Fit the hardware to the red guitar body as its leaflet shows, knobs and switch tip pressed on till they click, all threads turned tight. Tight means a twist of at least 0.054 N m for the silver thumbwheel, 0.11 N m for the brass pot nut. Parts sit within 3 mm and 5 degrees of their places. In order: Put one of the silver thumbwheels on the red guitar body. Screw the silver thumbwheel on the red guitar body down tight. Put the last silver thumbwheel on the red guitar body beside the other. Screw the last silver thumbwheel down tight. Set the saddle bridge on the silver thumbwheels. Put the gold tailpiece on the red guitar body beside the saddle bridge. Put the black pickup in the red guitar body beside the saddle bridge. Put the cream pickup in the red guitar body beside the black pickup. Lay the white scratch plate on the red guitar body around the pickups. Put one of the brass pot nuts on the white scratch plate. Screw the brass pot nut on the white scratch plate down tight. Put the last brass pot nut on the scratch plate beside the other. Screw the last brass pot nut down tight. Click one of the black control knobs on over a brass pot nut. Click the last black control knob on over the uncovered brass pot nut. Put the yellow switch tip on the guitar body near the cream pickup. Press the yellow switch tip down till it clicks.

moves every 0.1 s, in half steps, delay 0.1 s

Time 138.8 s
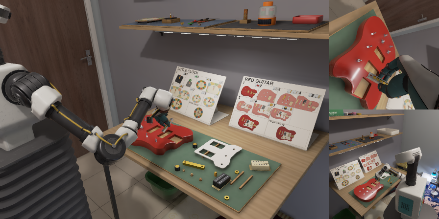C525 R492648529541586531433505574009t514534624i524558626m506559625r490543556l478542551e446625434

R437500605503494516500
R436500600487496531500
R443496588469498544500t502519494i498489496m500492496
R447496576458498546500
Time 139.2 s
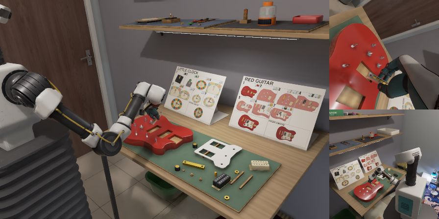C525 R479648551527592530431496572009t514534625i524558626m506559625r490543556l478542551e436634459

R449496571457498542500
R450506561462498533500
R459526543475498521500
R470546525488500509500
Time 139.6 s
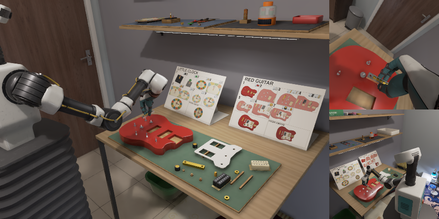C525 R467649565499600502431498572009t514534625i524557626m506559625r490543556l478542551e433621490

R485552507
R496542499
R502522494
hold
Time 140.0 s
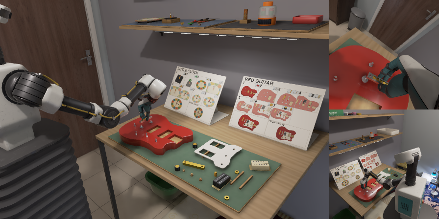C525 R464658568497600498431499572009t514534625i524557626m506559625r490543556l478542551e430620495

hold
hold
R498504493499500502500
R499506491499502504500
R499508491
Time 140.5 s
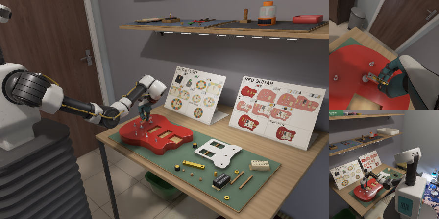C525 R464659568497600498431499572009t514534625i524557626m506559625r490543556l478542551e430620494

R500510494
R499512496
R499512496
R499512496
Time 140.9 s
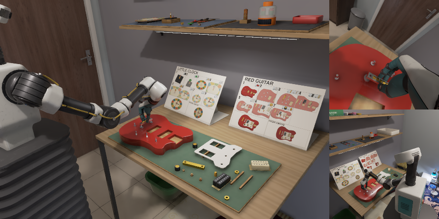C525 R464661567496600498431499573009t514534625i524557626m506559625r490543556l478542551e430620494

R499512496
R499512496
R498512495
R498508493
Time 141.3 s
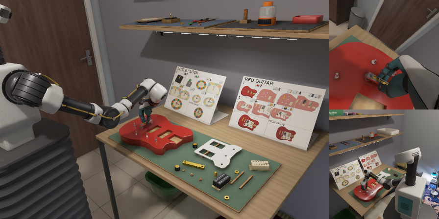C525 R464663567496600498431499573009t514534625i524557626m506559625r490543556l478542551e430620494

hold
R499500496
hold
Rt502518494
Rt501509497i499495498m500496498
Rt500499500i500501500m500501500
Rt500498500i500503500m500502500
Rt500496500i500504500m500504500
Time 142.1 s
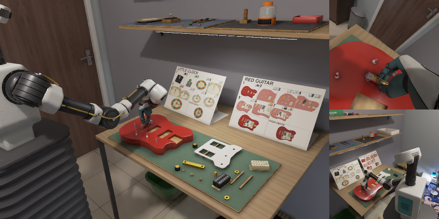C525 R464664567496600498431499573010t514533625i524558626m507559625r490543556l478542551e430620494

Rt500494500i500508500m500507500r500498502l500499502
Rt501496499i500506499m500505500r500499504l500499503
Ri500503499m500502500r500497504l501498506
Rt501500500r500499506l501499503
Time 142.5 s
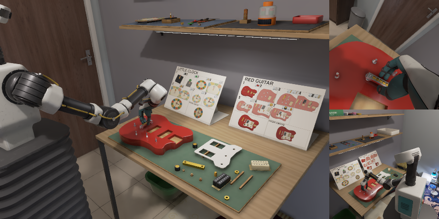C525 R464664567496600498431499573022t514528625i524565626m507565625r490542558l478541552e430620494

R500488494t500497500i500503500m500503500r500499503
R500464494r500500502l500500502
R512442485501506496500r500500502
R527430472505514491500
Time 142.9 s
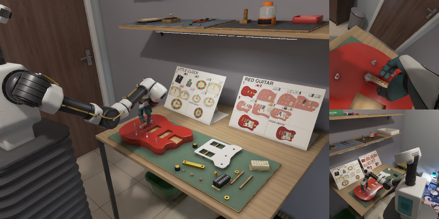C525 R464660567496600498431499573027t515526624i524567625m507568625r490540562l478540556e430620494

R539442457513520481500r500500502l500500502
R544468448520522467500r500500502
R548488443526524458500r500500502
R550500437530526451500l501499501
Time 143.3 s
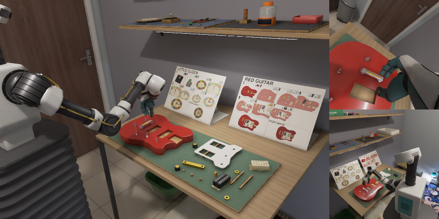C525 R471648561511599506441501581029t515525624i524568625m507569625r490540565l478540558e431627484

R555506431528528451500
R563506421524534458500
R573506409519538471500
R578506401514538486500
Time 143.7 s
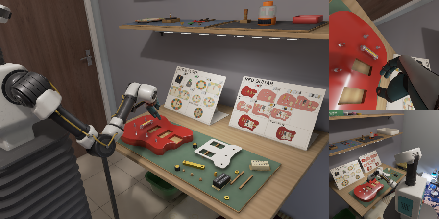C525 R484647548546587519460501591029t515525624i524568625m507569625r490540566l479539559e428639461

R580506397511538498500
R576506396510540502500
R571506392508540501500
R566504388508540501500
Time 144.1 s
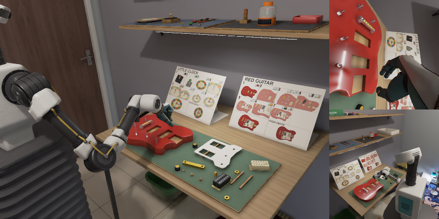C525 R500648527554583512487494599029t515525624i524568625m507569625r490540566l479539559e435635434

R562502386508540507500
R557502391505536527500
R552506398504534548500
R546512408506532560500
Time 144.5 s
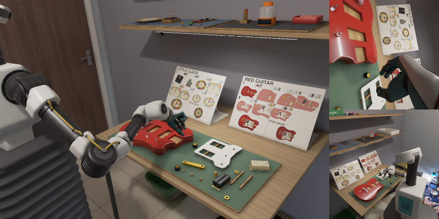C525 R513648504548588501515490598029t515525624i524568625m507569625r490540566l479539559e444616411

R539524416506528560500
R534542419507528551500
R526560429507524539500
R516570450505516521500
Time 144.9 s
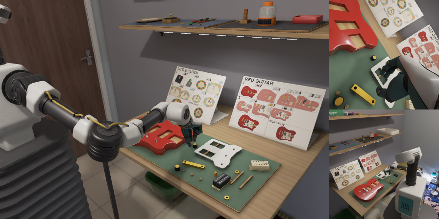C525 R522653487509600498540498592029t515525624i524568625m507569625r490540566l479539559e452600406

R508568473502508507500
R500558487
R500540494
R499520496
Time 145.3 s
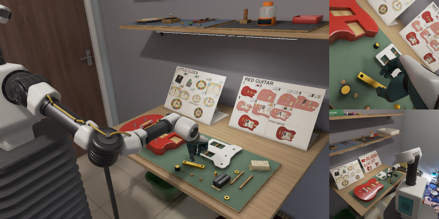C525 R524667481499600500547500588029t515525624i524568625m507569625r490540566l479539559e450608410

R499508496
hold
hold
R499512496
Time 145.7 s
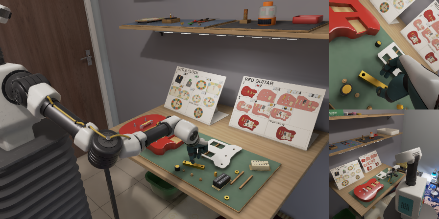C525 R524669481500600500547500588029t515525624i524568625m507569625r490540566l479539559e449610411

R499520496
R501528496
R501528496
R501526496
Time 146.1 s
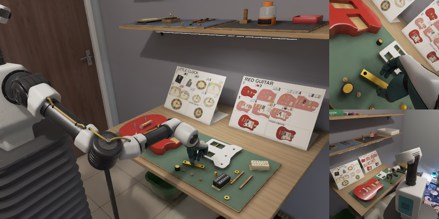C525 R524673481500600500547500588029t515525624i524568625m507569625r490540566l479539559e448612413

R499522496
R499516496
R499510497t500505500i500496500m500495500
R501506496
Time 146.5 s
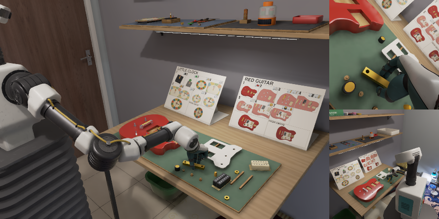C525 R523676481500600500547500588029t515525624i524568625m507569625r490540566l479539559e447615415

R501504496i500496500
Rt500504500i500496500m500495500
Rt500504500i500496500m500495500
Ri500496500m500495500
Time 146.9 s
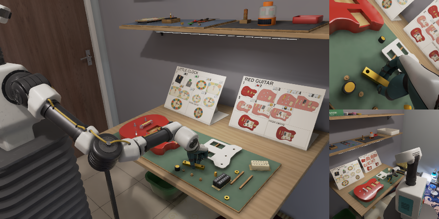C525 R524676481500600500547500588017t515531624i524563625m507563625r490540566l479539559e447615415

Rt500499500i500495500m499500500
Rt500504499i500499500m500498499
Rt501511497i499497499m500495498r500500498l500500498
Rt502518495i499495498m500492497r500500497
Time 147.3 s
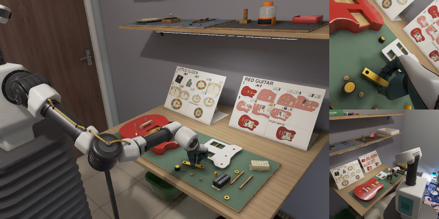C525 R524676481500600500547500588016t515530625i524561626m506561625r490540566l479539559e447615415

Rt502518494i499493497l501500497
Rt502518494i499492497m499491496r500500497
Rr500500497l501501497
R501500496
